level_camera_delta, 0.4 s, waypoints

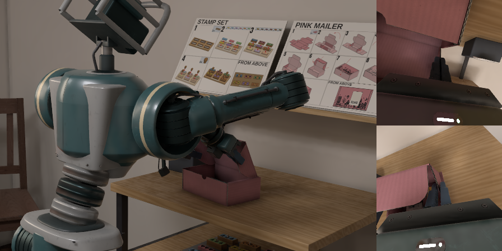R 159 430 1776, 60 64 48, 62 2 -79, 8. L 37 455 1927, 70 37 61, -66 2 75, 2. Base. Camera 567, 0 18 98, 100 -2 0

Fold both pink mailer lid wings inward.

R494502494498500503506 L500503501501499499498 B500500500
